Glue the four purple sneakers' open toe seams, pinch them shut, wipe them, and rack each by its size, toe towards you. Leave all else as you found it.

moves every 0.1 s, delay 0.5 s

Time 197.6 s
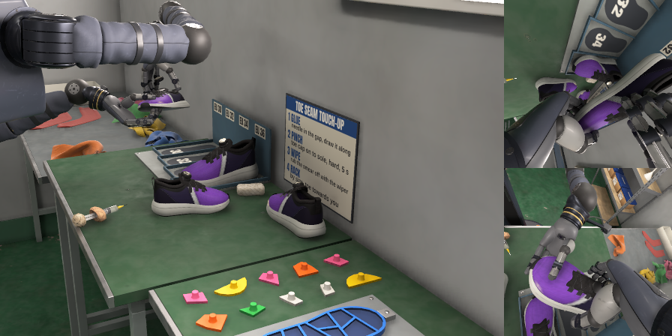C520 R435589669532594488412534533090t515496624i521604624m504597625r487599621l473594607e464545596 L431595649593465488467407514022t518472623i521433625m503437625r488439621l472412610e305615639

hold
R498495500t500508500i500492500m500491500r500491500l499494502
R495489501t500512500i500488500m500488500r500487500
R492481502t500512500i500488500m500488500r500487500l499494502 Lt495475491m501512495r500501500
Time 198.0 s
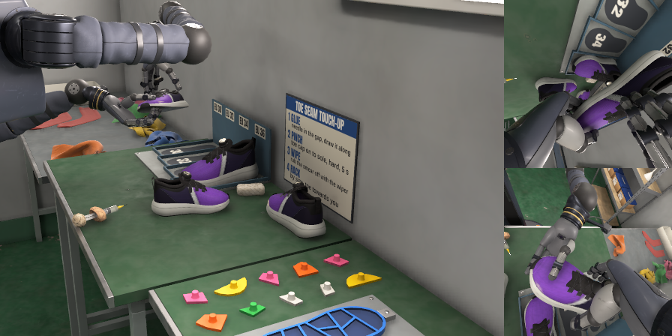C520 R435589669532594488412534533089t515495624i521599625m504599625r487599621l473595607e464545596 L431595649593465488467407513020t518470623i521433625m503437625r488441621l472412610e305615639

R491474503t500503500i501500500m500499500r500495500
R491467503t500508500i500496500m500497500r500496500l499499499
R493464501501501500500t500502500m500496500l500503499
R502465496501502501500t500504500l500502498
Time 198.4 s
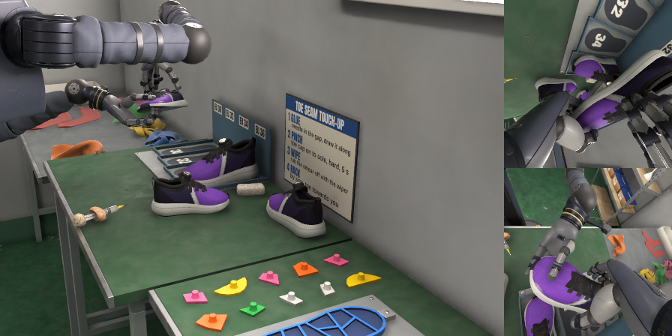C520 R434588669532594488412534533080t515499625i521594625m504594625r487594621l473590609e464544596 L431595649593465488467407513020t517470623i521433625m503437625r488442621l472412610e305615639

R513469490501504501500t500504500i500498500m500499500l499502498e508484489
R526474483501506501500t500515499i500493500m500497500e514486481
R535477478502508502500t500503500i500497500m500498500e519492471 Lt495475490i499518494
R541480475503509502500t500496500i501500500m500499500e520496468
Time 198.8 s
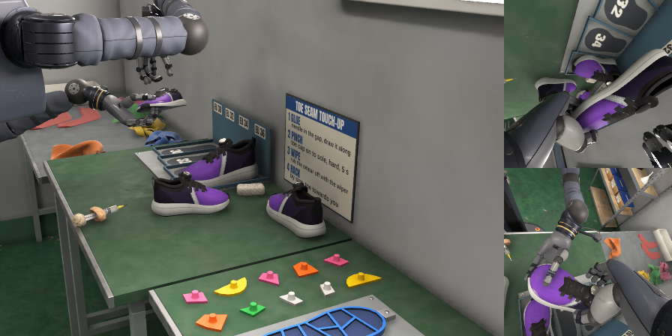C520 R431576670532594488412534533063t515509625i521587625m504587625r488584621l473583611e463540598 L431595649593465488467407513020t516470623i521434625m503437625r488442621l472412610e305615639

R544483474502510502500i500503500l500501500e519496465
R545485474502511503500i500502500
R545489474503512503500
R546494473504512503500
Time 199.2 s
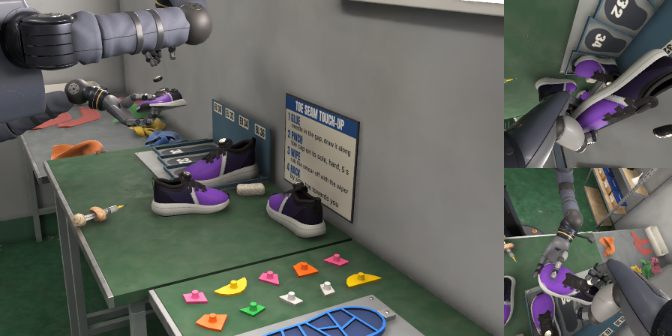C520 R438563665530595488414532539048t515518624i521581625m504583625r488583621l473584609e466533594 L431594649593465488467407513020t516470623i521434625m503437625r488442621l472412610e305615639

R547496473504513503500
R548498474504515503500
R547499475504517503500e507503465 Lt494475490r500501499
R545501477504519504500e505502466
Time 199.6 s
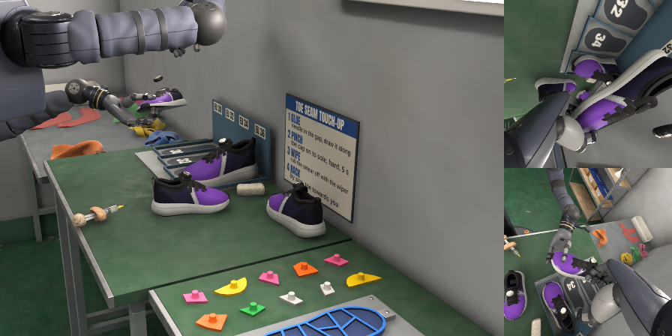C520 R457557654524596487420527554056t515511625i521582625m504582625r488583621l472585609e474531580 L431595649593465488467407513020t516470623i520433625m503437625r488442621l472412610e305614639

R543502480505520504500e504502471
R537508484505520504500 Lr500504499
R530517488505519504500
R521529493504515503500
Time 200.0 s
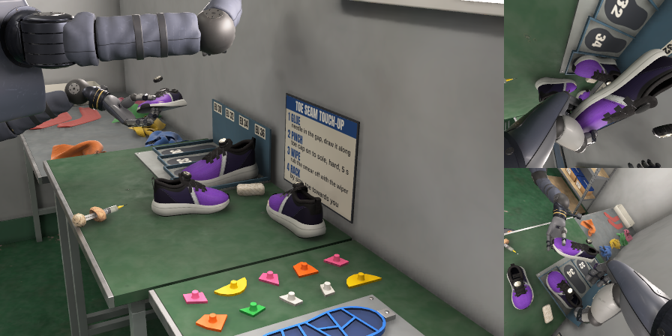C520 R477555643517598489432519571056t515511625i521582625m504582625r488583621l472585609e479534564 L431595649593465488467407513020t516470623i520433625m503437625r488442621l472412610e305614639

R513537497503511502500 Lr500501499
R505546500502507501500
R501551502502505501500
R499553502502504501500 Lt495476491r500504499
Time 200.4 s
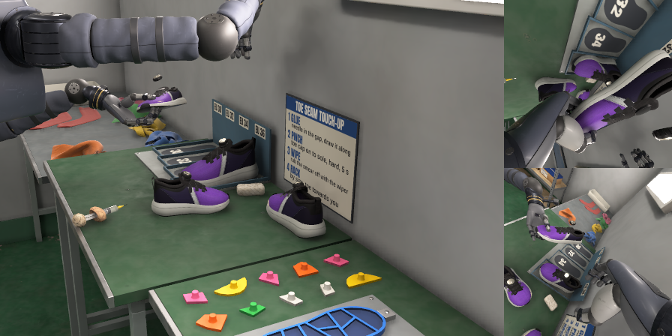C520 R492557636509599492452511587056t515511625i521582625m504582625r488583621l472585609e481535551 L431594649593465488467407513020t515470623i520434625m503437625r488442621l472412610e305614639

R499554502501504501500e498515493
R499554502501504500500e498514495
R500554502501504500500e497516497 Lr501501499
R499554502501504501500e496519499
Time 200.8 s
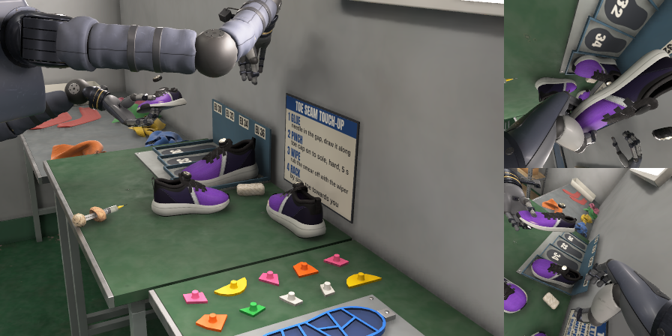C520 R499572634504600496468505595056t515511625i521582625m504582625r488583621l472585609e481542543 L431595649593465488467407513020t515470623i520434625m503437625r488442621l472412610e305614639

R499554502501504501500e496518502
R499554502502504500500 Lt494475490r500504499
R500552502502504500500
R499547501501503501500
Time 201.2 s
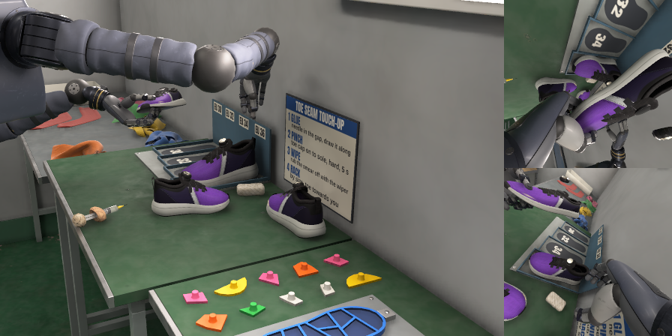C520 R499598635502600497475503597056t515511625i521582625m504582625r488583621l472585609e480549540 L431595649593465488467407513020t515470623i520434625m503437625r487442621l472412610e305615639

R500539501501503501500 Lr500502499
R500528502
R500518501
R499509500
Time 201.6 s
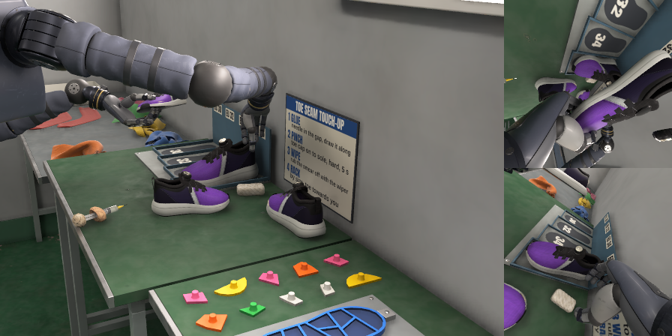C520 R498622636501600499481501598056t515511625i521582625m504582625r488583621l472585609e478557541 L431595649593465488467407513020t514470623i520434625m503437625r488442621l472412610e305614639

hold
R500499500500501500500 Lr501504498
hold
hold
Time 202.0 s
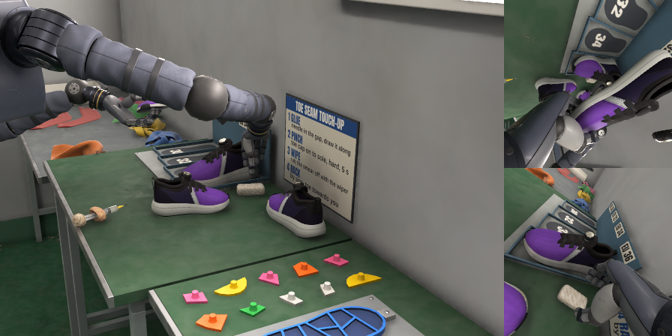C520 R498637637500600500484500599056t515511625i521582625m504582625r488583621l472585609e476565544 L431595649593465488467407513020t514470623i520434625m503437625r488442621l472412610e305614639

R499506500
R499512501500501500500
R499519501500502500500
R499522501e497507506
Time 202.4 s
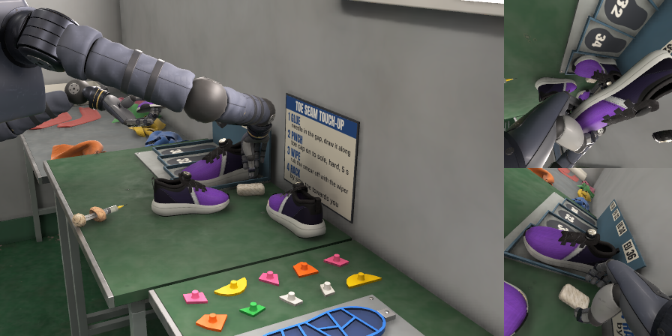C520 R498639637500600500484500599056t515511625i521582625m504582625r488583621l472585609e476566544 L431595649593465488467407513020t514470623i520434625m503437625r488442621l472412610e305614639

R500521500
R500517500
R500513500
R499509500
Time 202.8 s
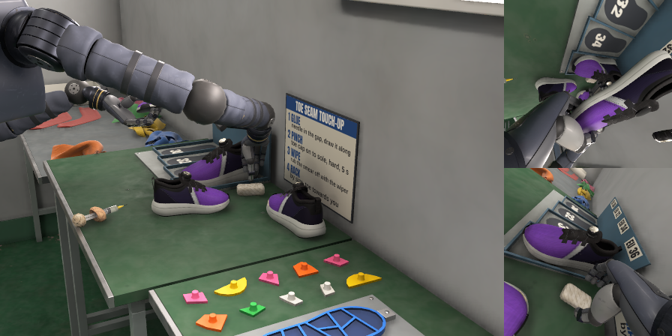C520 R498642637500600500486500599056t515511625i521582625m504582625r488583621l472585609e475568545 L431595649593465488467407513020t514470623i520434625m503437625r488442620l472412610e305614639

hold
hold
hold
hold
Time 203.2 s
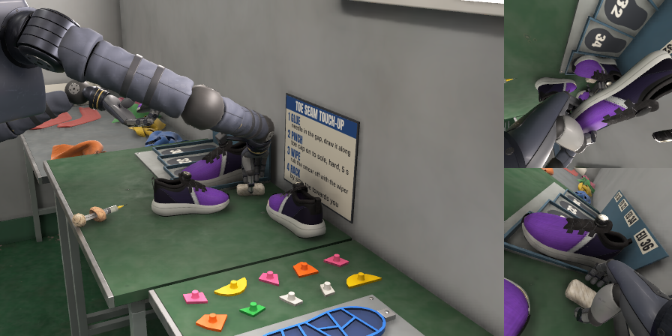C520 R498651637500600500486500599056t515511625i521582625m504582625r488583621l472585609e474571548 L431595649593465488467407513020t514470623i520434625m503437625r488442620l472412610e305615639

Rt500504500i500496500m500496500r500496500l500496500
Rt500505500i500495500m500495500r500495500l500495500
Rt500505500i500495500m500495500r500495500l500495500
Rt500504500i500495500m500495500r500495500l500495500 Lt496476491i501518494m501513494
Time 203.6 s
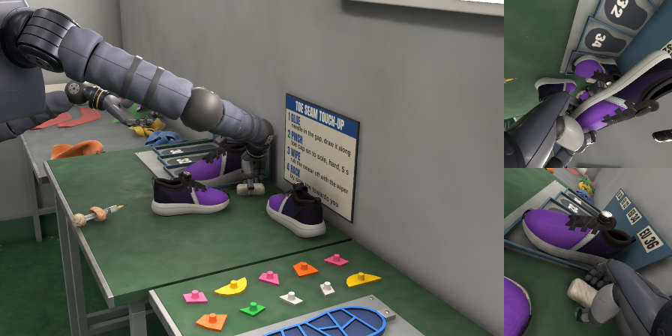C520 R498652637500600500486500599056t515511625i521582625m504582625r488583621l472585609e473573549 L431595649593465488467407513020t514471623i520434625m503437625r488442620l472412610e305615639

Rt500504500i500495500m500495500r500495500l500495500
Rt500504500i500495500m500495500r500495500l500495500
Rt500504500i500495500m500495500r500495500l500495500 Li499516495
Rt499504500i500495500m500495500r500495500l500495500
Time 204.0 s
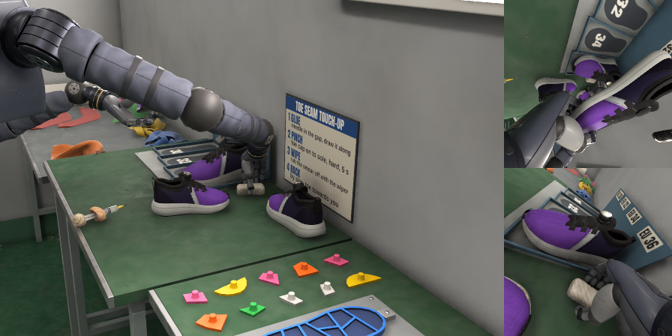C520 R498652637500600500486500599051t515514625i521579625m504579625r488580621l472582609e473572549 L431595649593465488467407513020t514471623i520434625m503437625r488442620l472412610e305615639

Rt499504500i500495500m500495500r500495500l500495500
Rt500501500i500499500m500499500r500494500l500495500
Rt501512498i500495499m500498499
Rt502523494i500490497m500496498r500498500
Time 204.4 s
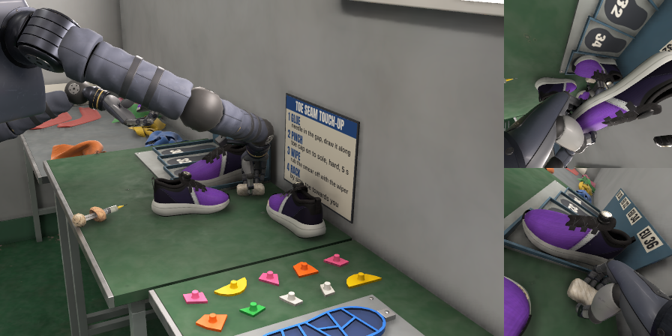C520 R498652637500600500486500599039t516519625i521573625m504573625r488573621l472575609e473572549 L431595649593465488467407513020t514471623i522435625m503438625r488442620l472412610e305615639

Rt502531491i500486496m500493498r500497499
Rt501529491r500496499
Rt501529491i499483496m501491498l500498500
Ri499483495
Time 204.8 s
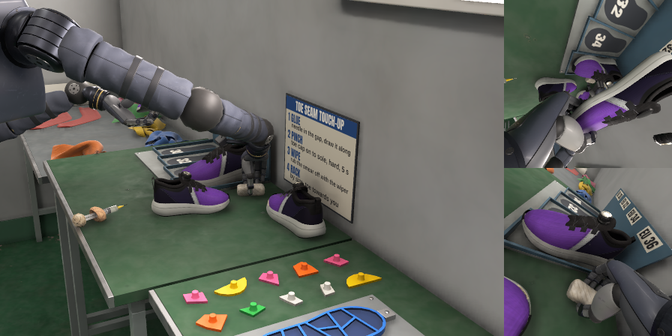C520 R498652637500600500486500599035t515519625i521570626m504570626r487568622l472569609e473572549 L431595649593465488467407513020t514471623i521434625m503438625r488442620l472412610e305615639

hold
hold
R500496499
R500490498
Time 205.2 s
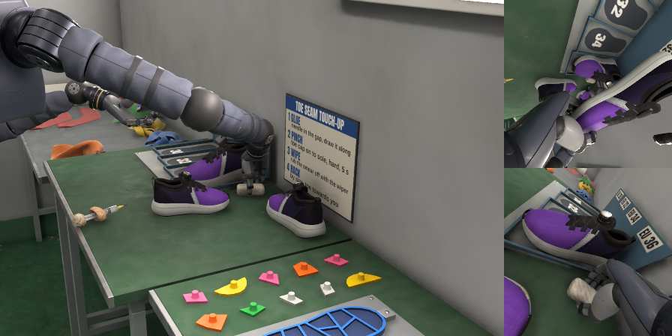C520 R498652637500600500486500599032t516523624i521570625m504569625r487568622l472568609e473572549 L431595649593465488467407513020t514471623i521434625m503438625r488442620l472412610e305615639

R502481495502499501500
R503473491503497503500
R504465485505495505500
R503459482507493506500 Lt497474490i500517494r500503499
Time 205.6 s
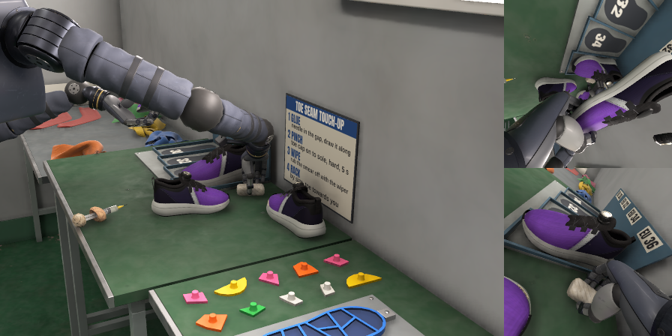C520 R498652637500600500486500599032t516522624i521569625m504569626r487568622l472566609e473572549 L431595649593465488467407513020t514471623i521434625m503438625r488442620l472412610e305615639

R500454481508492508500
R495452482509491509500t500529491m500492497r501495499e503484477
R488452485510490509500e502485479
R483453490510490509500e501488483
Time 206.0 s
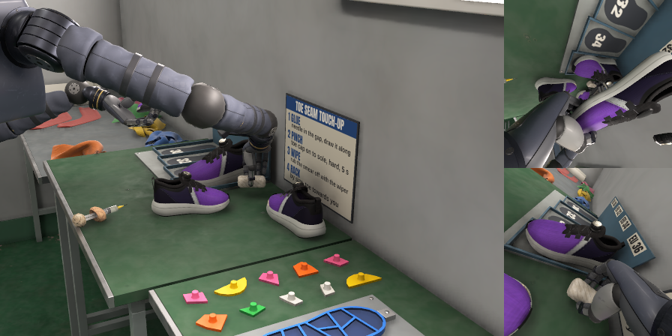C520 R499643635497600503484496599032t516522625i521569625m504569626r487568622l472566609e474569544 L431595649593465488467407513020t514471623i521434625m503438625r488442620l472412610e305615639

R476455496509490510500e500490487
R472457501508491509500
R467460505507492508500
R464463508507492508500
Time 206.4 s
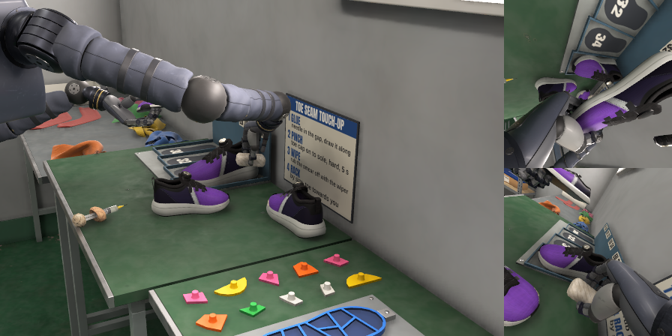C520 R498626628487598513474484595032t516522625i521569625m504569626r487568622l472566609e476564534 L431595649593465488467407513020t514471623i522435625m503438625r488442620l472412610e305615639

R462465510507493508500
R460466512507493507500t499529491i500484496
R459469514507493506500 Lt498475491
R459470516507494506500e502500508
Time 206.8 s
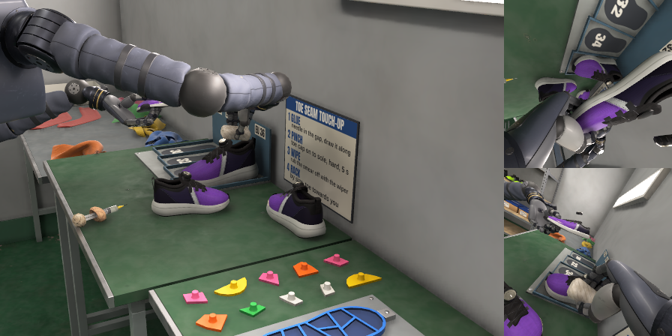C520 R487604626470592524464465587032t516522625i521569625m504569625r488568622l472566609e476559527 L431595649593465488467407513020t514471623i522435625m503438625r488442620l472412610e305615639

R458472518506494506500
R458474518505495506500
R461478517505496505500
R468482514504496504500
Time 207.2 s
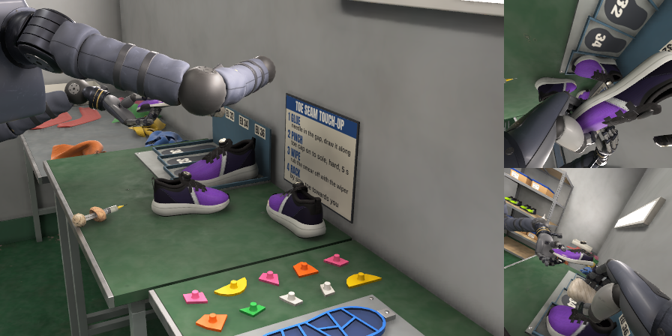C520 R470589631458586529459453578032t516522625i521569625m504569625r488568622l472566609e476558526 L431595649593465488467407513020t514471623i522435625m503438625r488442620l472412610e305615639

R476487510503497503500
R484491506502498502500
R492495503
hold
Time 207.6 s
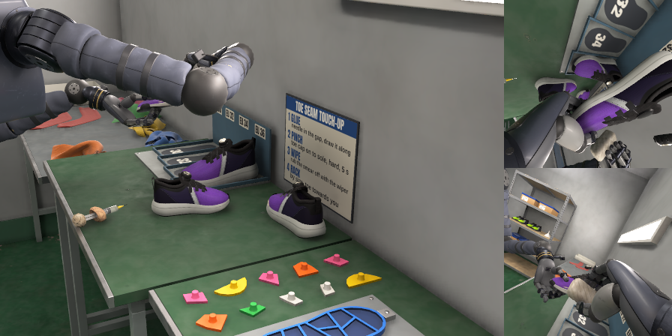C520 R454578638449580532457444571032t516522625i521569626m504569625r488568622l472566609e476559530 L431595649593465488467407513020t514471624i522435625m503438625r488442620l472412610e305615639

hold
hold
R500507498504502502500
R499514497508503504500
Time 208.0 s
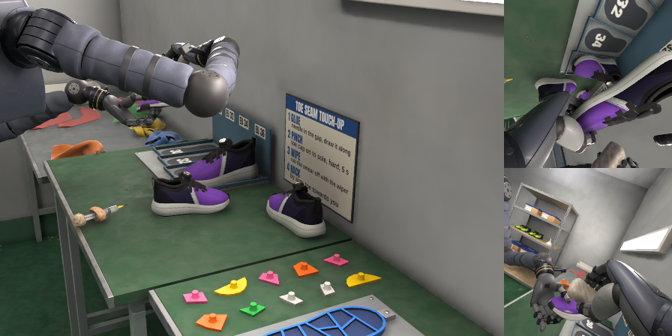C520 R442572643444576533456439566032t516522625i521569626m504569625r488568622l472566609e477561535 L431595649593465488467407513020t514471624i522435625m503438625r488442620l472412610e305615639

R497523495512504507500
R497528494515505508500e480538483
R497529495514505508500e475544486
R496524497511504507500e475540492
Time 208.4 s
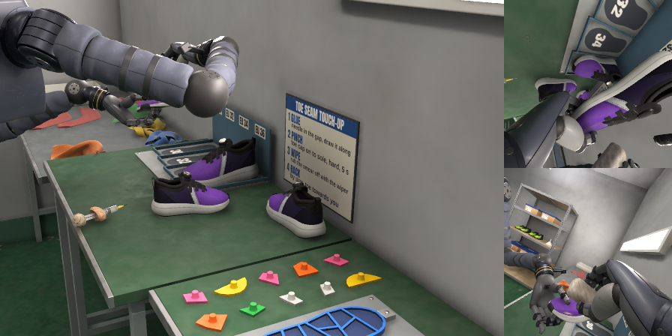C520 R442572643444576534457438566032t516522625i521569626m504569625r488568622l472566609e477561535 L431595649593465488467407513020t514471624i522435625m503438625r488442620l472412610e305615639

R495516501506503504500e482528498
R494510504e490517502
R494505504501500500500e494510504
R495503502e495507503
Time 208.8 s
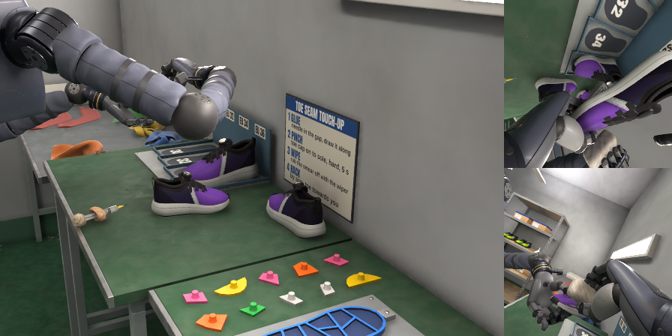C520 R441582642440562551468423556032t516522625i521569626m504569625r488568622l472566609e472571529 L431595649593465488467407513020t514471624i522435625m503438625r488442620l472412610e305615639

R493502497e495506498
R490502493e494505494
R488502491499499500500e494505492
R489501491e494505494 Lt499474491i498516495r500503499
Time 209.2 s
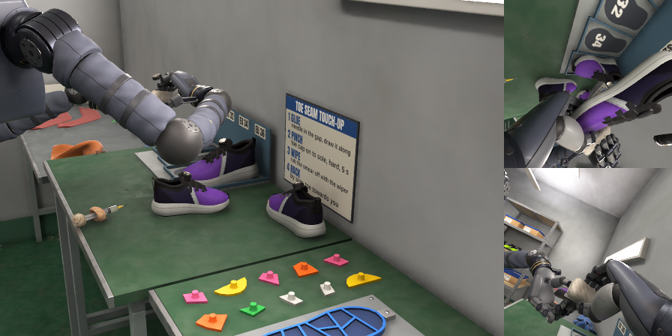C520 R439587643439554558474418550032t516522625i521569626m504569625r488568622l472566609e464584527 L431595649593465488467407513020t514471624i522435625m503438625r488442620l472412610e305615639

R496501498499498501500e495507502
R504502507
R510502515499498501500
R513502518499498500500r501493498 Lt496476491i500518494
